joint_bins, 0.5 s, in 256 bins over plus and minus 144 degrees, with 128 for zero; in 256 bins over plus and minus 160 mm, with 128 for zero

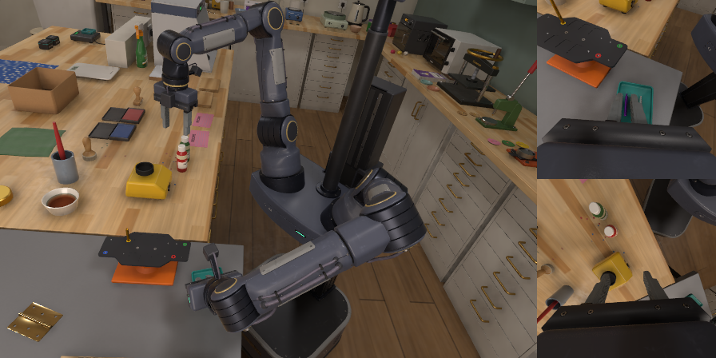R joints -10 2 -12 97 -20 81 159, 381 -310 214, 1 0 -100, -37 93 0, 60. L joints 14 57 24 68 7 71 73, 544 63 34, -24 -71 -67, -95 32 0, 14. Torso joints 497. Camera 848 453 702, -62 -52 -59, -71 69 14

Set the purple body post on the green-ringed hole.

128 128 128 128 128 128 128 138 128 129 128 128 128 127 127 31 128
